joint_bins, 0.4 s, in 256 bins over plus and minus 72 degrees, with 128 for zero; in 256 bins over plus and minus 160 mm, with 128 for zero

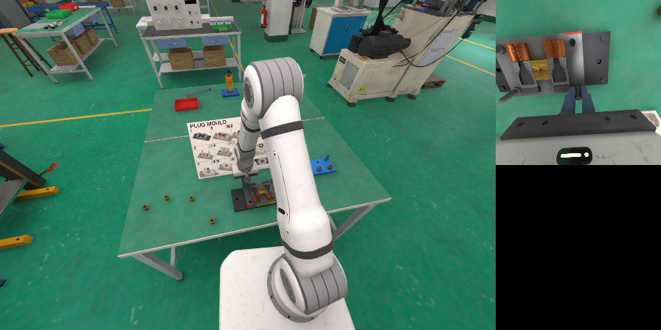R joints -15 39 120 -1 21 8, 499 114 881, 1 0 -100, -13 99 0, 11. Torso joints 574. Base. Camera 1 144 1601, 64 -5 -76, -8 -100 0

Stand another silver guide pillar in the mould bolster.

128 129 128 128 127 128 0 128 128 128 128
